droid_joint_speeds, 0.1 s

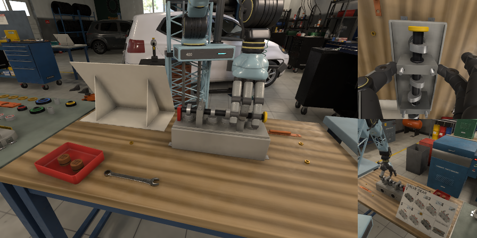R joints 5 39 6 101 -7 40 29, 741 -10 155, 1 -1 -100, 91 -41 1, 76, tips 0 -51 176, 30 95 176, 0 48 178, -30 95 176. Torso joints 578. Base. Camera 1221 -312 394, -87 16 -47, 18 98 0

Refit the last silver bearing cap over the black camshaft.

[0.00, 0.00, 0.00, 0.00, 0.00, 0.00, 0.00, 0.50, 0.000, 0.000, 0.000, 0.000, 0.000, 0.000, 0.000, 0.022, 0.001, 0.000, 0.000, 0.000, 0.000, 0.000, 0.000, 0.00]
